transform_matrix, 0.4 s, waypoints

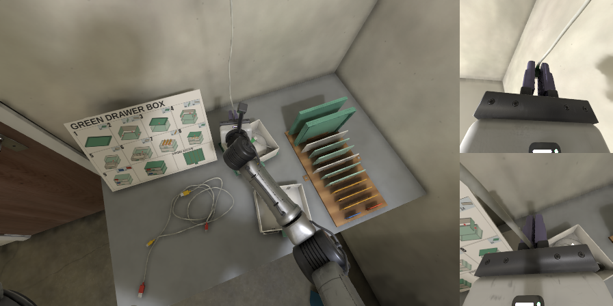R 605 127 201, 87 38 -32, 40 -92 0, 2. L 587 124 1008, 84 -50 -22, 42 84 -34, 10. Base. Head 17 66. Camera 217 18 802, 39 12 -91, 29 -96 0
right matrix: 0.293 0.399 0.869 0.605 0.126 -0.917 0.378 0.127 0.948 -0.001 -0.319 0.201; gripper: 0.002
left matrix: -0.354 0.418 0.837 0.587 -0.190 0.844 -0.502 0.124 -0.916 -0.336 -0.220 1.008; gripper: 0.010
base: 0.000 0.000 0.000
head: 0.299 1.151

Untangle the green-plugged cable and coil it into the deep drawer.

right matrix: 0.284 0.400 0.872 0.608 0.127 -0.917 0.379 0.134 0.950 0.003 -0.311 0.182; gripper: 0.000
left matrix: -0.406 0.399 0.822 0.589 -0.156 0.856 -0.492 0.130 -0.900 -0.328 -0.286 0.990; gripper: 0.000
